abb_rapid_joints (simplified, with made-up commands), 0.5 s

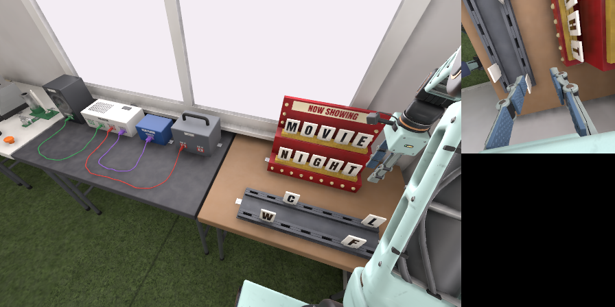R joints 0 28 -20 98 11 55 -114, 514 -133 248, 2 0 -100, 100 0 2, 47. Torso joints 356. Base. Camera -6 161 752, 64 22 -74, 32 -95 0
MoveAbsJ [0.3,27.6,-19.8,98.3,11.1,55.1,-114.5], v10, fine, tool0;
g_MoveTo 46.8;
Set_torso [356.4];
Set_base [0.0,0.0,0.0];

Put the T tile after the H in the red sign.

MoveAbsJ [0.1,25.6,-20.0,100.8,10.3,55.0,-114.4], v40, fine, tool0;
g_MoveTo 60.0;
Set_base [-0.1,0.1,0.0];
